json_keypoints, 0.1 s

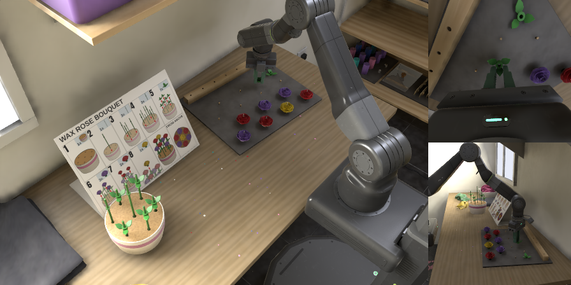R 638 -222 882, 0 0 -100, -77 -63 0, 15. Base. Camera -121 824 1988, 45 -47 -76, -72 -69 0
{"arm": {"points": [637.1, -221.6, 1001.9, 651.2, -210.7, 882.0, 624.0, -233.0, 881.9]}, "base": [0.0, 0.0, 0.000]}

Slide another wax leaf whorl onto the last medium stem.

{"arm": {"points": [630.8, -175.6, 1025.0, 643.8, -165.0, 905.1, 618.6, -186.4, 905.0]}, "base": [0.1, 0.0, 0.000]}
